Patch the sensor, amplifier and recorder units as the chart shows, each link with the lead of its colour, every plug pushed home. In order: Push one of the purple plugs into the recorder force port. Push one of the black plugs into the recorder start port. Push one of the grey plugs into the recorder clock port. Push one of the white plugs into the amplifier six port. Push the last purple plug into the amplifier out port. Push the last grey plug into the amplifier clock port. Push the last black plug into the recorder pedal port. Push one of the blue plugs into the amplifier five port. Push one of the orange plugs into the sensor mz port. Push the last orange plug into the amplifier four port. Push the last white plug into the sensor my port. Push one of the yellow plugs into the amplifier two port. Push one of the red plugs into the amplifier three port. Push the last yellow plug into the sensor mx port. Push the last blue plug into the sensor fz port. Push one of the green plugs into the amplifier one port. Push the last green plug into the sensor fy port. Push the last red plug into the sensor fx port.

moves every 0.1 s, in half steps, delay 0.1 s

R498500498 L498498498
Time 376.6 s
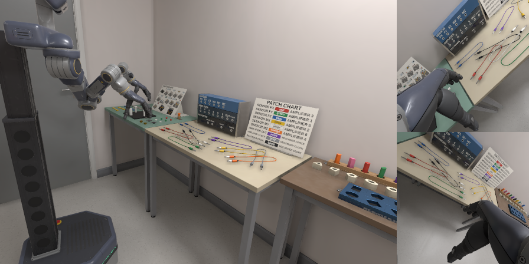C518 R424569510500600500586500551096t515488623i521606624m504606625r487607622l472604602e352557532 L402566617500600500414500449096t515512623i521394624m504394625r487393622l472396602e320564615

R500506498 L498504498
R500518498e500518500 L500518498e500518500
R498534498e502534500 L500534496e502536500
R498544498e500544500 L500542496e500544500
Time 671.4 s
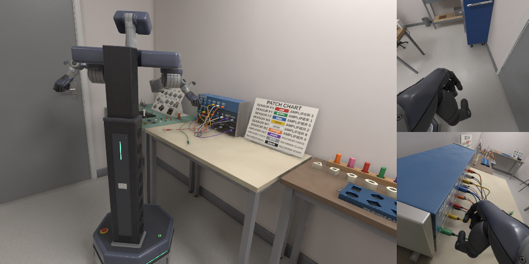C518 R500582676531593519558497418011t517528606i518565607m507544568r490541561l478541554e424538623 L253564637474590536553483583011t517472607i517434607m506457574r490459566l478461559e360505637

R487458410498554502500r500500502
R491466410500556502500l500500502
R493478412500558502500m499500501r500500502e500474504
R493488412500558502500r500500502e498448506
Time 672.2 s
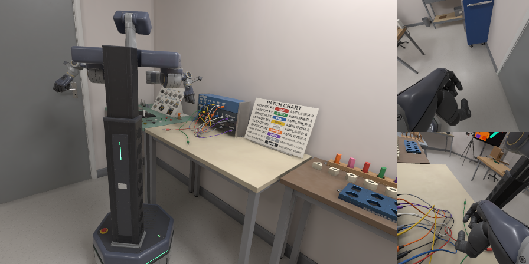C518 R494574637532594491478499403011t517528606i518565608m506544574r490541565l479540559e422525623 L253564637474590535553483583011t517472607i517434607m506457574r490459566l478461559e360506637

R493538414500554502500e514510508
R495544414502554502500e520498512
R495546414502556502500e528486518
R493546414502556502500e532500518 Le500502500
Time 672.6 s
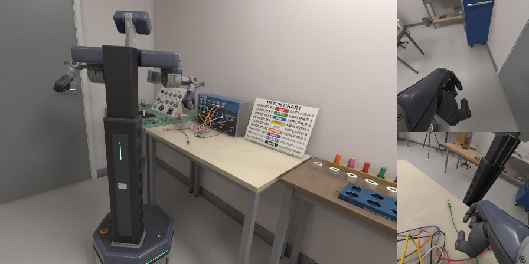C518 R492584617525595480439499421011t517528606i518565608m506544574r490540566l479539559e426524625 L253564637474590535553483583011t517472607i517434607m506457574r490459566l478461559e360506637

R493548414502554502500e538516518
R493550414502554500500e542524518
R493550414502554500500e550532518
R495552414502552500500e562532520
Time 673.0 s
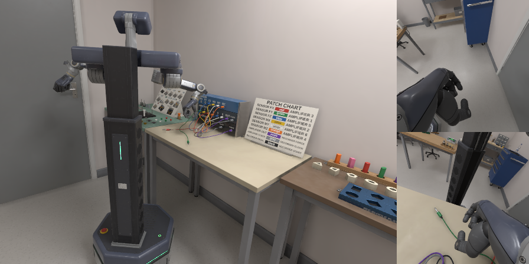C518 R490595598514595473412500453011t517528606i518565608m506544574r490540566l479539559e435529629 L254564637474590535553483583011t517472607i517434607m506457574r490459566l478461559e360505637

R496558418502550500500e572536518
R496560426502544500500e574542512
R500558446500528500500e556540504
R500550470500512500500
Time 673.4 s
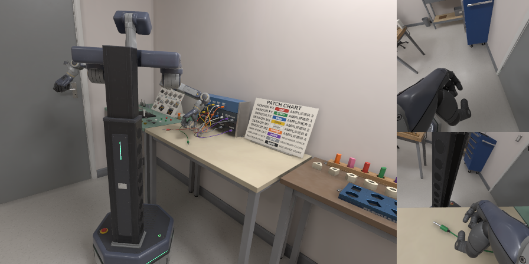C518 R489608581504595470401500487011t517528606i518565608m506544574r490540566l479539559e450538632 L254564637474590535553483583011t517472607i517434607m506457574r490459566l478461559e360505637

R500528488500504500500
R500508496
hold
hold
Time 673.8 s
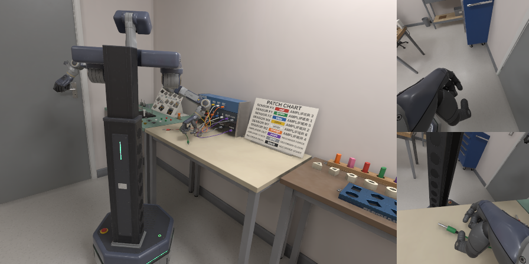C518 R489613579503595470400500490011t517528606i518565608m506544574r490540566l479539559e451540631 L254564637474590535553483583011t517472607i517434607m506457574r490459566l478461559e360505637

R498520494502500500500
R498540486502500502500
R500548482502500502500
R500550482t501501501
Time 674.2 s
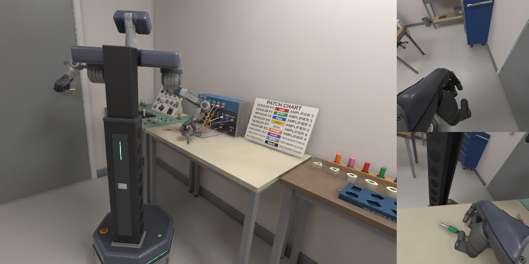C518 R488619577503596471400500490011t517528606i518565608m506544574r490540566l479539559e453545630 L254564637474590535553483583011t517472607i517434607m506457574r490459566l478461559e360505637

R500542484t501503499i501496498m500500499
R500528490t501502500i500498500m499500500
R500514496t500504498i500496498m500500499r500500499l500500499e506502500
Rt500499501i500501501m500500501r500500501l501500500
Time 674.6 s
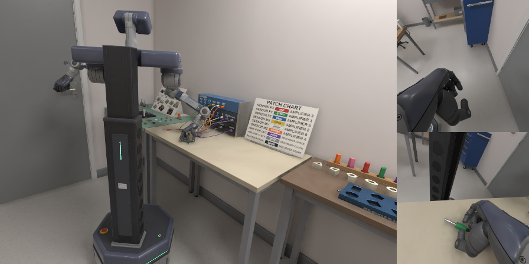C518 R488627575502596471400500490008t518531605i518563607m506544574r490540566l479539559e455549629 L254564637474590535553483583011t517472607i517434607m506457574r490459566l478461559e360505637

Rt500499501i500501501r500500501
Rt500501502i500498502l500500501
Rt499503501i500496501
hold
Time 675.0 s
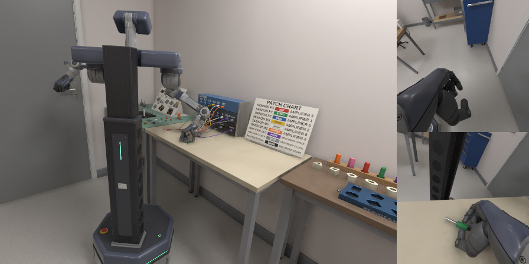C518 R488627575502596471400500490005t518532606i518561608m506544575r490540566l479539560e455548629 L253564637474590535553483583011t517472607i517434607m506457574r490459566l478461559e360505637

Rt499504500i500495500
Rt500502499i500497499m500500499r500500499l500500499
Rt501511495i502489494m500500497r500500497l501501498
Rt502518489i504483488l501500497
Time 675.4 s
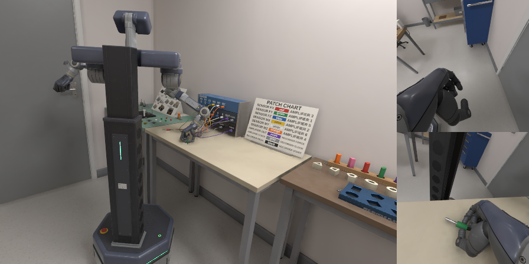C518 R488627575503596471400500490002t518534606i518558607m506544573r490540565l479539559e455548629 L253564637474590535553483583011t517472607i517434607m506457574r490459566l478461559e360505637

Rt502520488i504482488m500500497r500500497l501501497
R502502498t503520489i504481489m500500497r500500497
Rm500500497r500500497l501500498
Rm500500497r500500497l500500498
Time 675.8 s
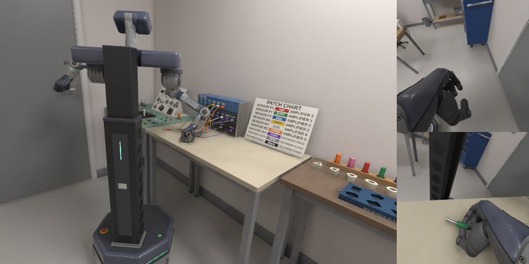C518 R488627575502596471400500490000t518536605i519558607m506544569r490540562l479540556e455548629 L253564637474590535553483583011t517472607i517434607m506457574r490459566l478461559e360505637

Rm500500497r500500497l500500498
hold
R502500498i504482488m500500497r500501497l500501498
R502482498
R502458498m500500497l500501498
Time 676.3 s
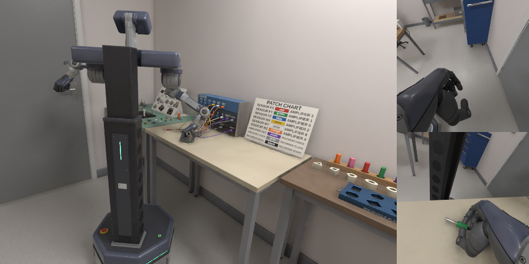C518 R488627575502596471400500490000t518536605i519558607m507544565r490540558l479540553e455548630 L254564637474590535553483583011t517472607i517434607m506457574r490459566l478461559e360505637

R500432500500498500500t502516491i503485490m500501498r499501498l500501498
R500418506500494500500t501511494i502488493m500501498
R502426520498484502500t501509496i502490495m500501498e464452508
R502440536498472504500t502512494i500488493r500502499
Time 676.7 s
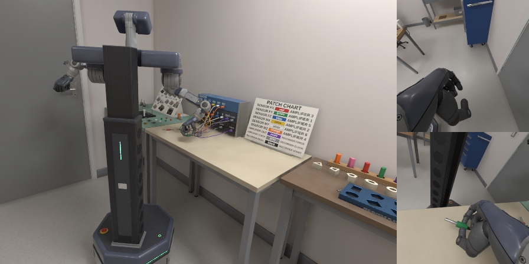C518 R488611576504596471401500487001t517535605i523557607m506545563r490541556l478542551e450539631 L254564637474590535553483583011t517472607i517434607m506457574r490459566l478461559e360505637

R504452544496466504500t503514492i498487492
R504462546496464504500t503516490i501485490m500500501
R504468546496464504500t504518489i503483489
R502468546496466504500t503514492i501486492
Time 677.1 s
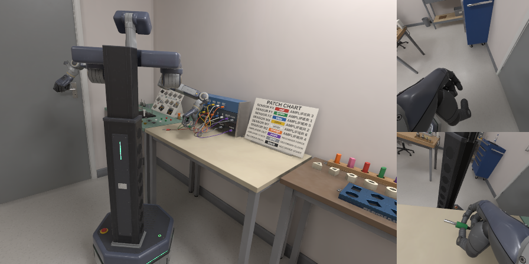C518 R489601586508595471408496462001t517535606i520557607m507545562r490543555l478542551e438534629 L254564637474590535553483583011t517472607i517434607m506457574r490459566l478461559e360505637

R504470544496466502500t503510495i501491495m500500499l500501499e462478488
R504472544496464502500t502508496i502492496l500501500
R504472544496464502500
R504472544496466502500m500500501
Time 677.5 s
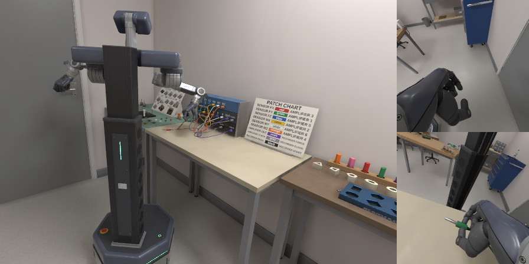C518 R490595597515595471422493438002t519535606i519558607m507545562r490543555l478542550e429530626 L254564637474590535553483583011t517472607i517434607m506457574r490459566l478461559e360505637

R504474544496466502500
R504474544496466502500e476490488
R504474544496466502500e476488488
R504474542496466500500e478488488
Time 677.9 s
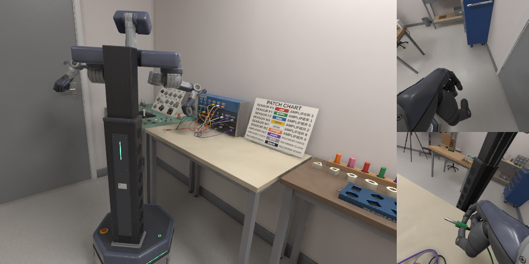C518 R491588607521594472441490420002t519535606i520558607m506545563r490543555l478542550e423528624 L253564637474590535553483583011t517472607i517434607m506457574r490459566l478461559e360505637

R506476542496464500500e480494488
R506476544496464500500e484494490
R504476544496466500500
R504476544496466500500
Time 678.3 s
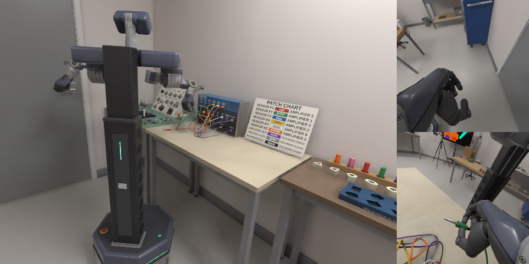C518 R492583618528593476465486407002t519535606i520558607m506545563r490543555l478543550e419526621 L253564637474590535553483583011t517472607i517434607m506457574r490459566l478461559e360505637

R506478544496466500500
R506480542496464498500e486498490
R506480542496464498500e484494488
R504480544496464498500e488494492
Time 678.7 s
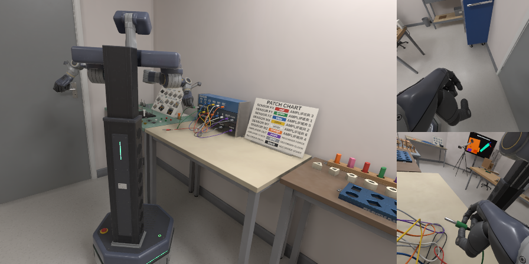C518 R493578628534592481491483402002t519535606i520558607m506545563r490543555l478543550e416525619 L253564637474590535553483583011t517472607i517434607m506457574r490459566l478461559e360505637

R504482544496466498500
R506482544496466498500t501510495i501490495r500500501
R508480544498464498500t501509495i501491495
R506484544498464496500e490498492
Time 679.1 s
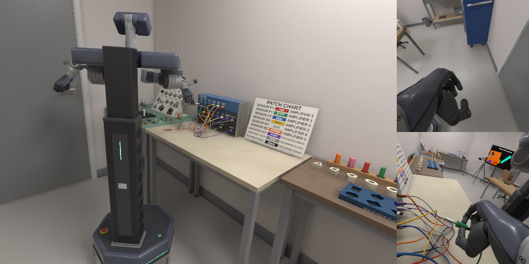C518 R494574639540591488518480404002t519535606i520558608m506545563r490543556l478543551e413526617 L253564637474590535553483583011t517472607i517434607m506457574r490459566l478461559e360506637

R506484542496466496500
R506486544498464496500
R508488544498464496500e490520490
R510490546498464496500e494528492
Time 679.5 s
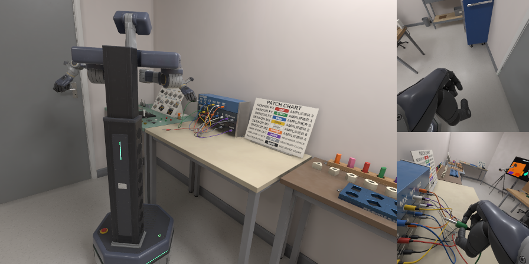C518 R495570650544590498543477413002t519535606i520558607m506545563r490543556l478543551e411527614 L253564637474590535553483583011t517472607i517434607m506457574r490459566l478461559e360505637

R514498550498464496500
R520508554498468498500
R534528552500478498500t502510495
R546546548
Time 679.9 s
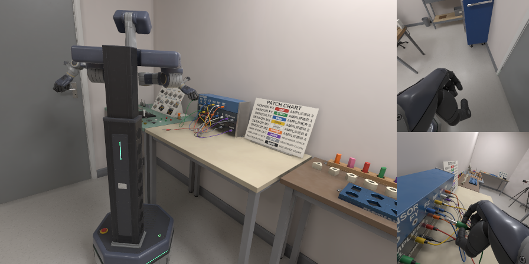C518 R499571662546589507562474426002t519535606i520558607m506545563r490543556l478543551e413532616 L253564637474590536553483583011t517472607i517434607m506457574r490459566l478461559e360505637

R546538538t502512494i501488493l501499500e548516534
R538520528500498500500t502515493i502486492e540502528
R520504514t501514493i502487493r500500499
Rt501509496i502492496m500500499
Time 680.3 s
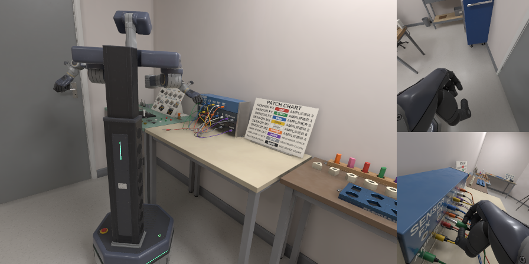C518 R508578671546588508564473428001t519535606i518557607m506545563r490543556l478542551e421534622 L254564638474590535553483583011t517472607i517434607m506457574r490459566l478461559e360505637

R500498496
hold
hold
Ri501491495m500500501
